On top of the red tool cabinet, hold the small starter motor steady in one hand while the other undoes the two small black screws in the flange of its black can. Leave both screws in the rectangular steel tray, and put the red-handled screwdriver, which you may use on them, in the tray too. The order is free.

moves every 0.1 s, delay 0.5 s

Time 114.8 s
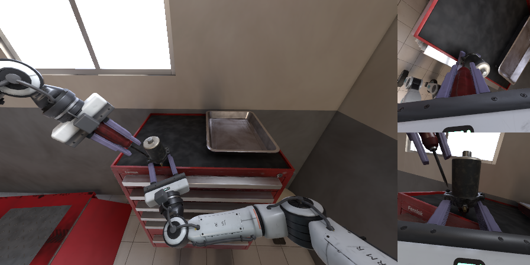C534 R458588346462484591592491537055e558584286 L445570332545585528573447544032e369523255

L500500500524547515500
R500501500 L500501500524547515500e500503501
L500500500525546515500
L500499500525546515500
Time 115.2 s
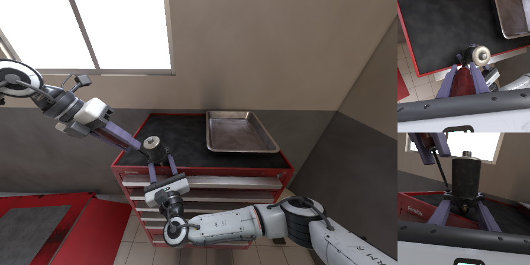C534 R459588346462484591592491537055e558584286 L445570332545585528588465466032e369525256

L500500500524547516500e500501501
L500500501524547516500
L501499501525547515500
L500500500525547515500
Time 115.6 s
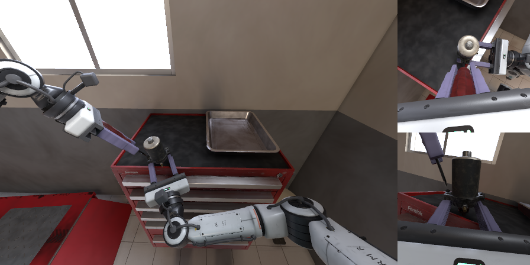C534 R459588346462484591592491537055e558584286 L445570332545585528545506411032e368526256

L499500500524547516500e500502501
L500500500524546516500
L501499500525546516500
L500500500525547516500e500501500
